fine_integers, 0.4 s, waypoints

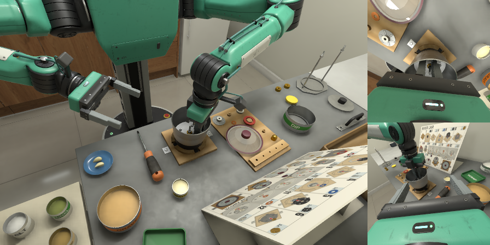R 510 -167 183, 63 73 -26, 76 -65 0, 110. L 579 24 74, -1 0 -100, 53 -85 0, 15. Base. Camera 906 -230 550, -58 35 -74, 46 89 6
50964,-16739,18273,-19594,-9004,-15071,11000,57888,2351,7409,30173,8745,-118,1472,0,0,0

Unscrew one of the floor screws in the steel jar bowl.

50971,-16733,18248,-19596,-9009,-15073,11000,58055,2432,6113,30654,6981,-9,0,-1,3,3
